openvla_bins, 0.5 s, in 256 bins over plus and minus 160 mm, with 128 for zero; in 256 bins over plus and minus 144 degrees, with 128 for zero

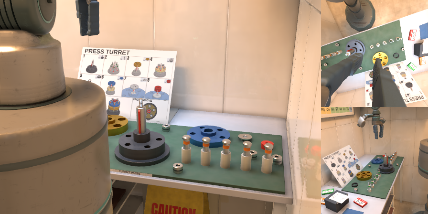R -228 -232 1137, 1 94 34, -64 -26 72, 31. Base. Camera 556, -1 -94 -34

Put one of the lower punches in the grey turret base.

126 128 127 128 128 128 88 141 121 128
